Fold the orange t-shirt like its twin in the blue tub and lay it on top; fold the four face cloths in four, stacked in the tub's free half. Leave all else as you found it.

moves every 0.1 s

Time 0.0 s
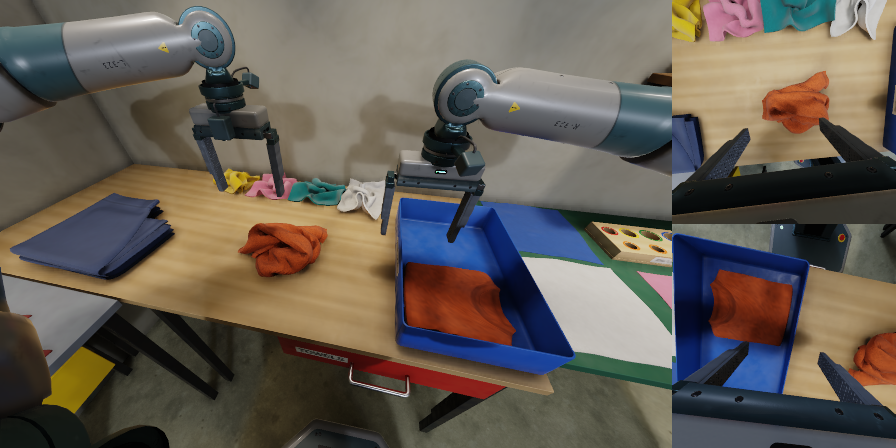C541 R541582335500600500402500517128e618525303 L449568358500600500599500483128e375513318

R500499499 L500499499
B500504500
B500515500
B500530500
B500544500
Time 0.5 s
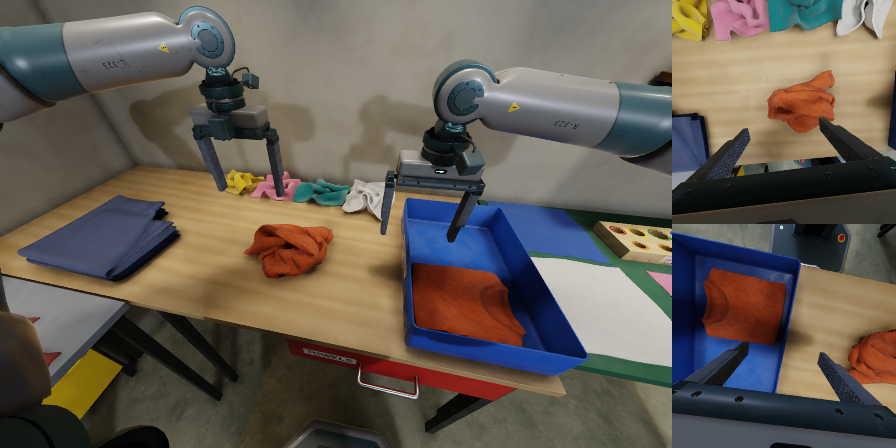C541 R540582335499600500402499517128e619525303 L449568358499600500599501483128e376513318

B500554500
L497500499 B500561500
B500563500
B500561500
B500554500
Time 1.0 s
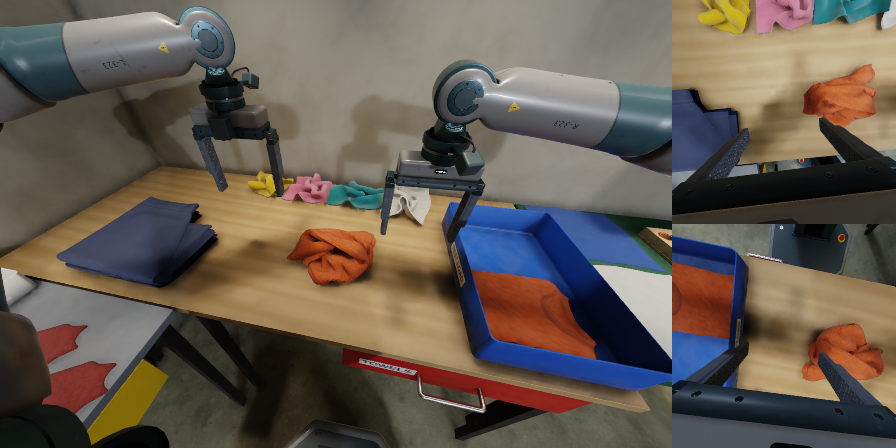C541 R541582335500600500402500517128e622525303 L449568358500600500599500483128e379513318

B500544500
B500531500
B500516500
hold
hold
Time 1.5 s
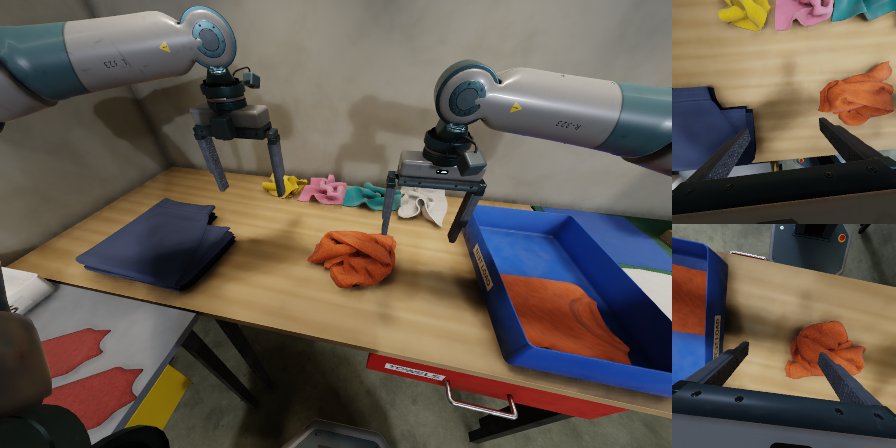C541 R541582335500600500402500517128e619525303 L450568358500600500599500483128e376513318

hold
R498499499
hold
hold
hold
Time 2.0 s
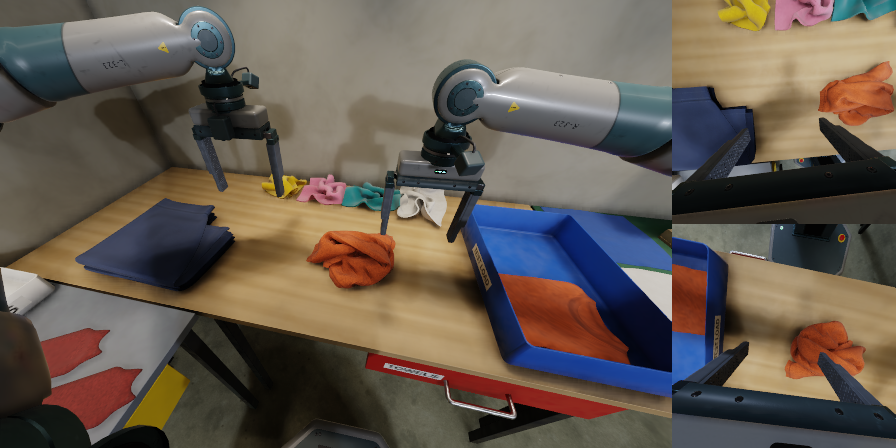C541 R540582335500600500402500517128e618525303 L449568358500600500599500483128e375513318

hold
hold
hold
R500500499e500500501 L500500499e501499502
Re500499502 Le500497502
Re500497502 Le500495503
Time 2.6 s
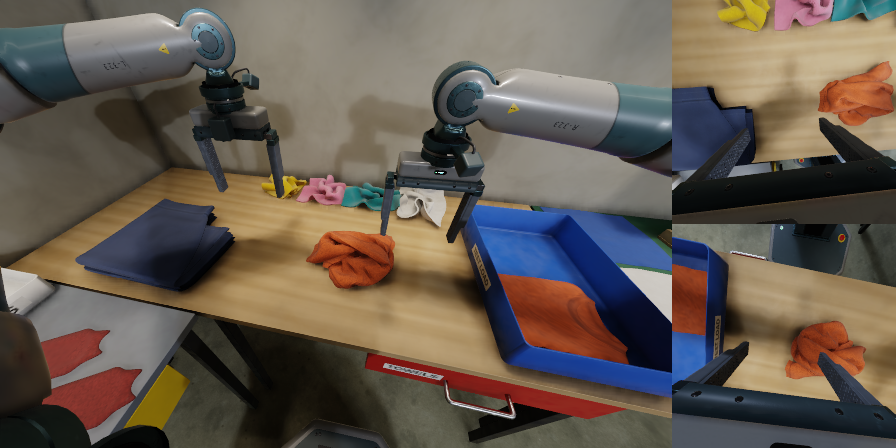C541 R540583335500600500402500517128e618525303 L449569358500600500599500483128e375514318

Re501496502 Le499494503
Re501495502 Le499493503
Re501494503 Le499491503
Re501493503 Le499490504
Re501492503 Le499489504
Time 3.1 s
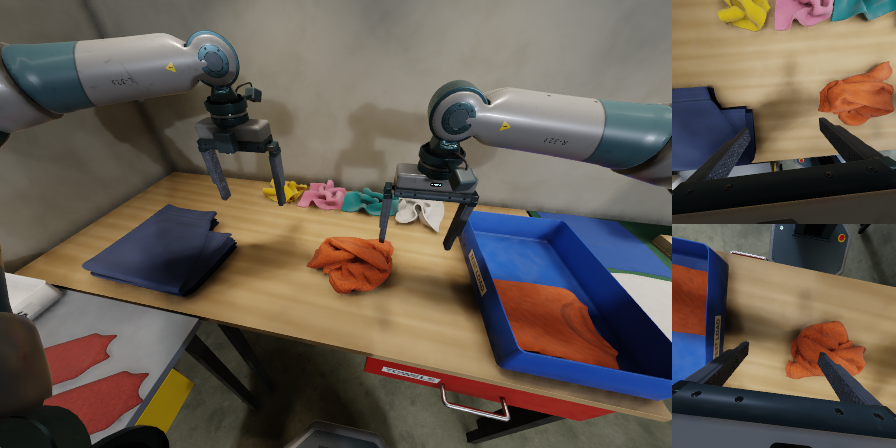C541 R540589335500600500402500517128e619529304 L449575358500600500599500483128e374516319

Re501492503 Le499488504
Re501491503 Le499487504
Re501491503 Le499487504
Re501491503 Le499487505
Re501491503 Le499486505
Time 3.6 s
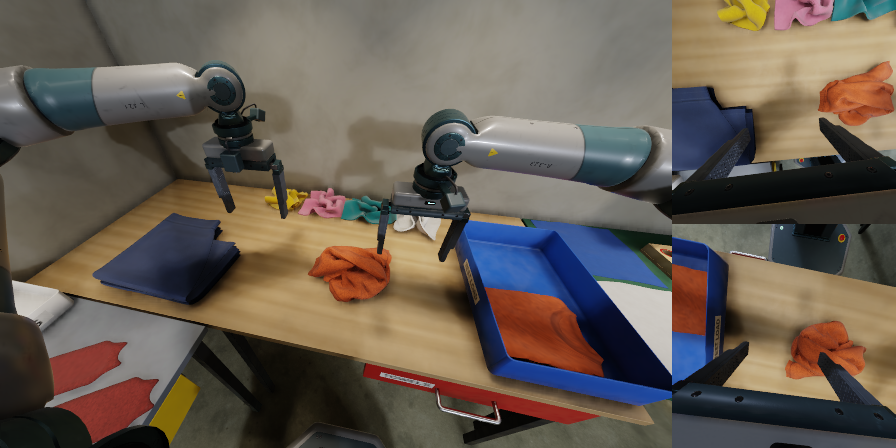C541 R540598335500600500402500517128e619534305 L449585358500600500599500483128e373521320

Re501490503 Le499485505
Re501489503 Le500484505
Re501489502 Le500484505
Re500489502 Le500484505
Re500489502 Le500484505
